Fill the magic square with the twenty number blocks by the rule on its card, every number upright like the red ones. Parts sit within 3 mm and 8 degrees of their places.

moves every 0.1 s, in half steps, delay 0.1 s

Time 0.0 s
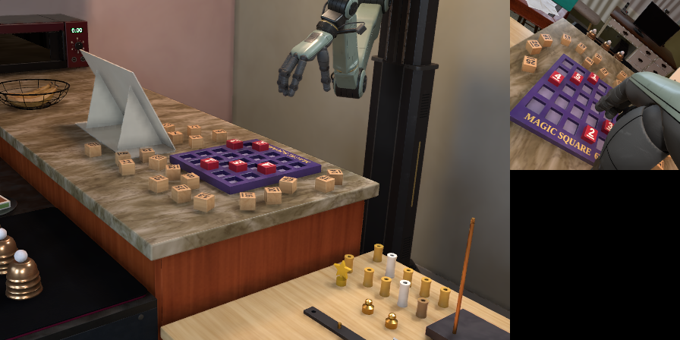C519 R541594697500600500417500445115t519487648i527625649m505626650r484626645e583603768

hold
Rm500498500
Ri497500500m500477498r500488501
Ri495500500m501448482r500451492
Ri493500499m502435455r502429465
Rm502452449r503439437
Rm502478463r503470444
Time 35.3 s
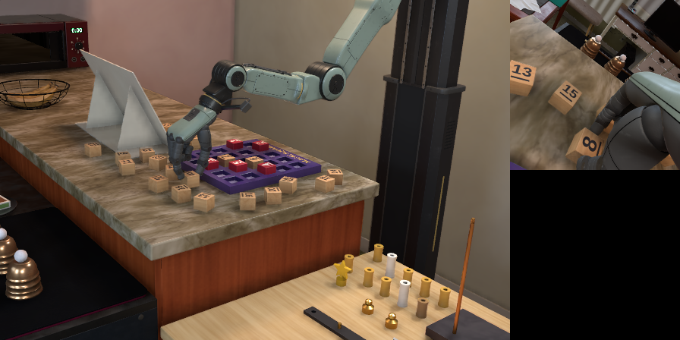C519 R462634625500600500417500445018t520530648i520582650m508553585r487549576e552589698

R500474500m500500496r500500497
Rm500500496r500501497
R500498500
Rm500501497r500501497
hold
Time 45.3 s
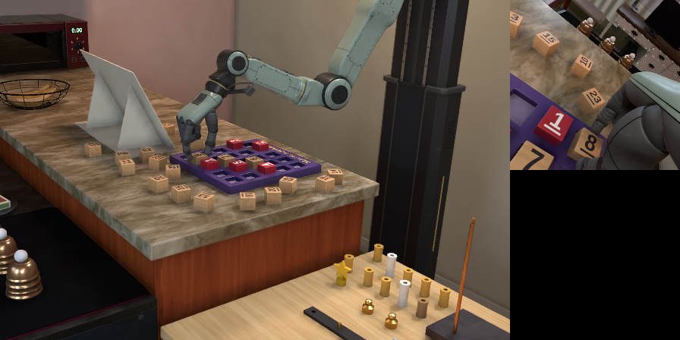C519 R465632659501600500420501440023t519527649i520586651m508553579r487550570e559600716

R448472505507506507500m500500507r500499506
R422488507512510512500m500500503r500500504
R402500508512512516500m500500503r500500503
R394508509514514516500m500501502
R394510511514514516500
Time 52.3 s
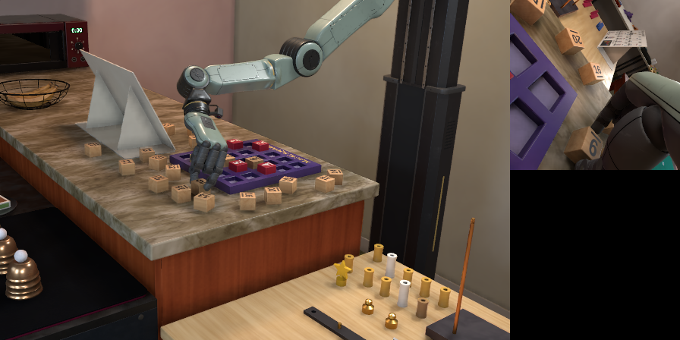C519 R470636616476594475560493420027t520523649i519587651m508553581r487550572e534573696

R502470498503528495500m500500503r500499506
R502474498505544493500m500500503
R501482496505554491500m500500503
R501488494505558489500
R499492496503560490500i500499500
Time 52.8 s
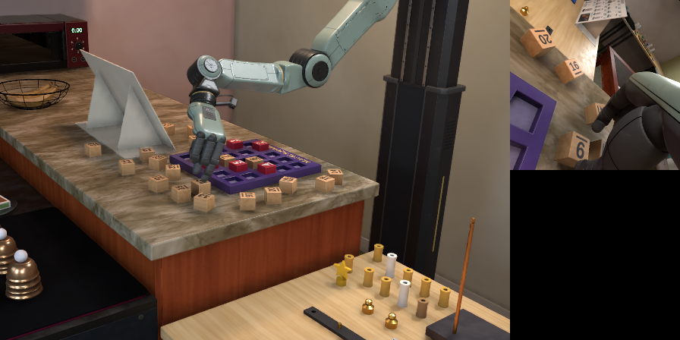C519 R470631616475596486532494405027t520525649i519588651m508553587r487549579e542581698

R498496498503560490500m500500502
R498500498500560488500
R498500498498560488500
R500500498499560490500
R500500498499560490500
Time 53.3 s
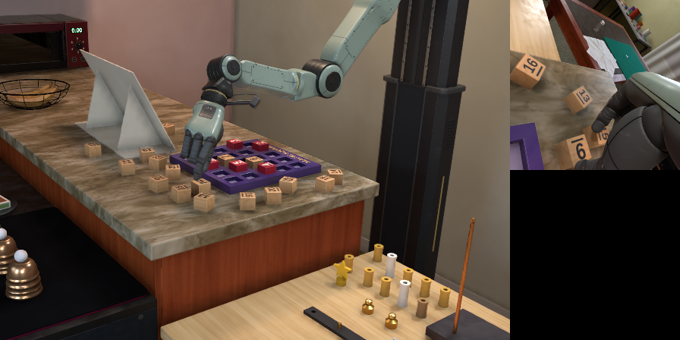C519 R469630616484599500469495405026t520525649i519588651m508553590r487549579e552588697

R498500498495560491500
R498500500495560491500
R498500500493560491500
R498500500493560491500
R500502502493560491500
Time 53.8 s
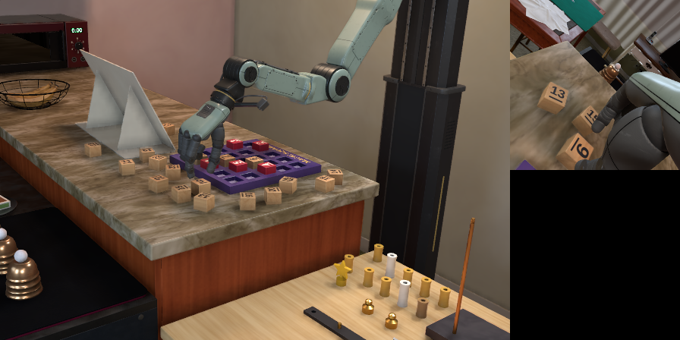C519 R469629616494600501422496437026t520525649i519588651m508553590r487549579e556589694

R500502500491562493500
R500502500489562495500
R500500502490560497500
R500502502490560497500
R500502502490560497500
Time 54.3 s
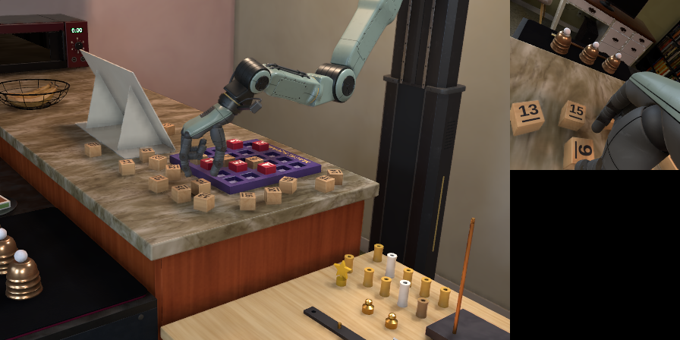C519 R469630616498600493400498490026t520525649i519588651m508553590r487549579e558587688

R502502502490560499500
R502502502490560501500
R502502500488560504500
R502502500489562506500
R504502501491560505500
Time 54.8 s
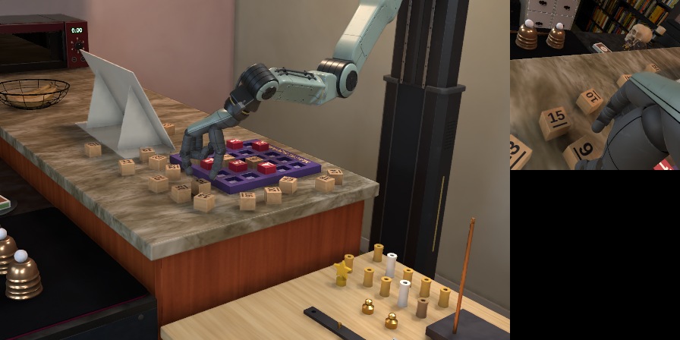C519 R469630616491598484411499546026t520525649i519588651m508553590r487549579e558581680

R502502502491556505500
R502502500493546505500
R502500500496532503500
R500500500498518502500
hold
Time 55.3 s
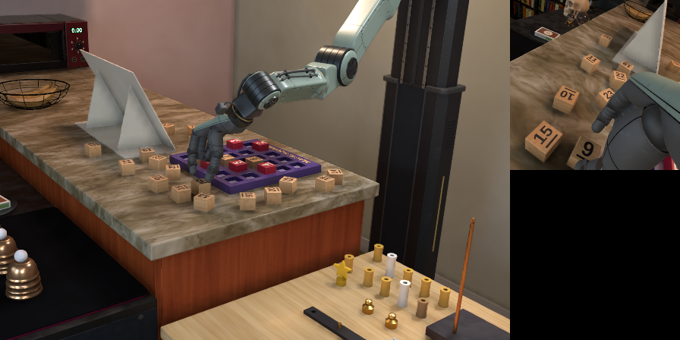C519 R469631616480597484437500578026t520525649i519588651m508553590r487549579e555572673

hold
hold
R502504500t500501500i501497500
R502518500500502498500t500505500i501493500
R502532502t500506500i501492500
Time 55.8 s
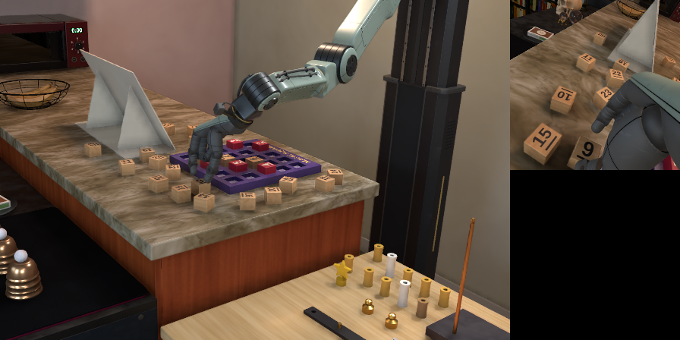C519 R470633616479597484440500580024t520526649i520585651m508553590r487549579e555571672

R500526502i500492500
R500512500t500505500i501492500
R500504500t500503499i501495499m500500499
Rt500507498i501492497m500499496r500500497
hold
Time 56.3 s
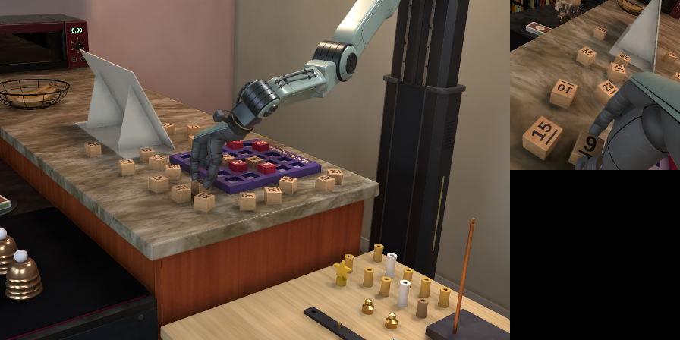C519 R470636616479597484440500580018t520529649i521580651m508553589r487549579e554570671

Rm500500496r500500496
R500496500i501493499m500500496r500500497
R500488500m500500496r500500497
R500472500m500500496r500500497
R500464500m500500496r500500497
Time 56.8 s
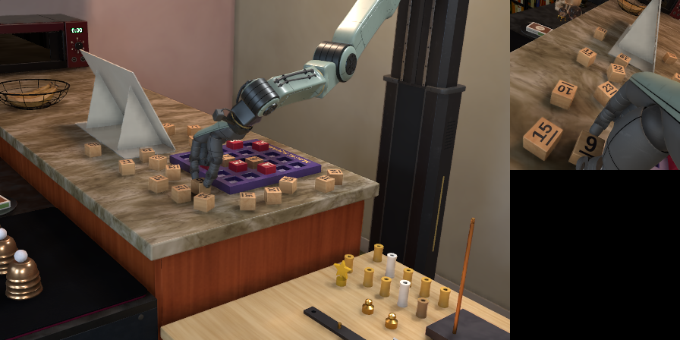C519 R470633616480597484440501580018t519529648i521580650m509552582r487549573e555571672

R500474500
Rt501507499m500501497r500501498
Rr500501498
hold
R500498502r499501499
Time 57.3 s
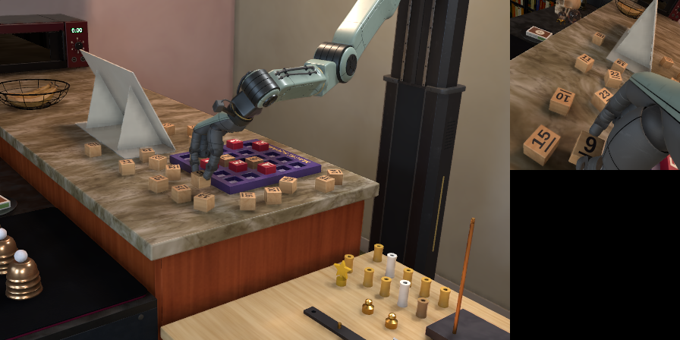C519 R470630616480597484440500580018t520529649i521579650m509554578r487550570e555571672

R504486514500494500500
R507476523500488500500
R510472531500484500500
R512476539500482500500
R512482545500478500500
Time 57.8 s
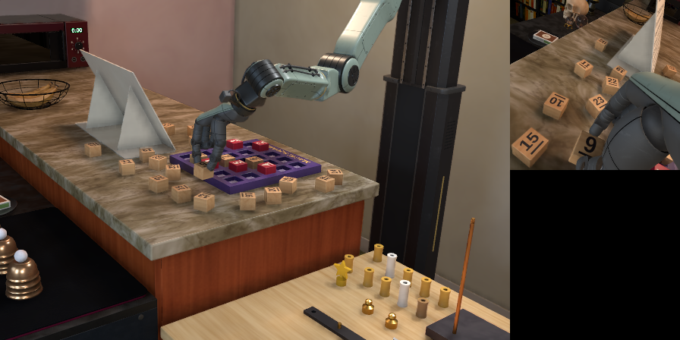C519 R472624622482597482431501573018t520529649i521579650m509554578r486550569e559582680

R515484546500476500500
R515484546498478500500
R515488552498476498500
R519492562500468498500
R522496572500464500500
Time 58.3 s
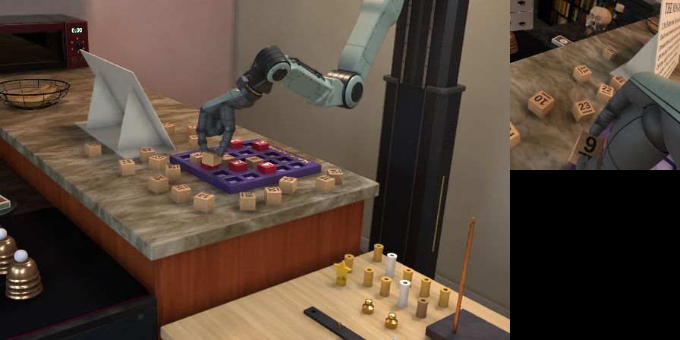C519 R476620636488596477415502553018t520529649i521579650m509554578r486550569e566596697

R525498579500460498500
R529498591500452498500
R533500602498448498500
R533500606498446498500
R533500606499444496500
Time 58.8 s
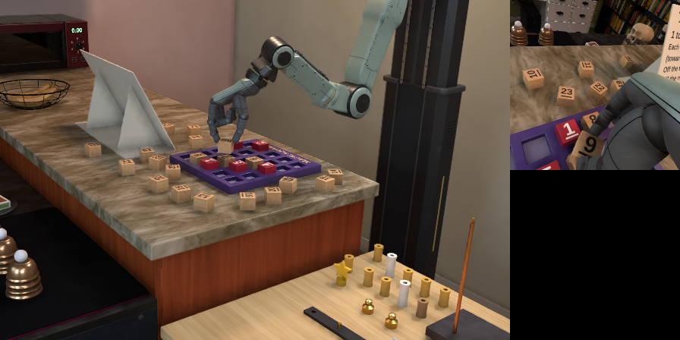C519 R485620662500596473401503510018t520529649i521579650m509554578r486550569e578608720

R533500604501444496500
R530502601502446498500
R530502601500448498500
R532502600499446496500
R530510595501450496500
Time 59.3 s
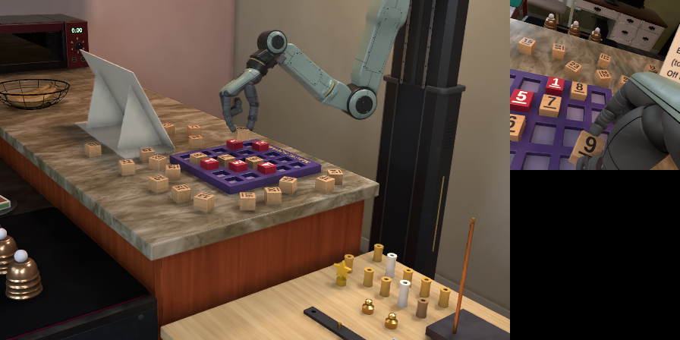C519 R495620690515596477409504460018t520529649i521579650m509554578r486550569e584611734

R523524576501460496500
R515536550501472496500
R507540523504486497500
R501534506
R500518500
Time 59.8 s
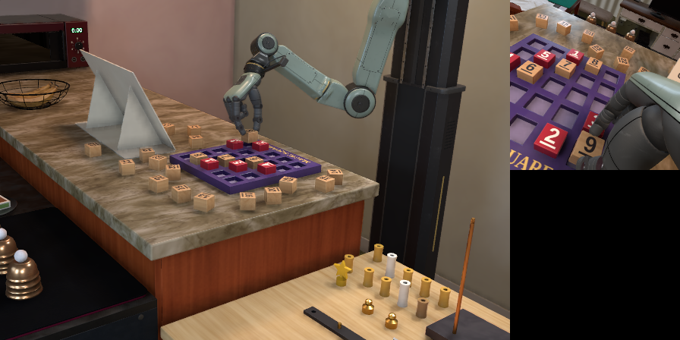C519 R499628702521596482420506441018t520529649i521579650m509554578r486550569e585611737

hold
hold
R500506500500500498500
R500512500
R500514500
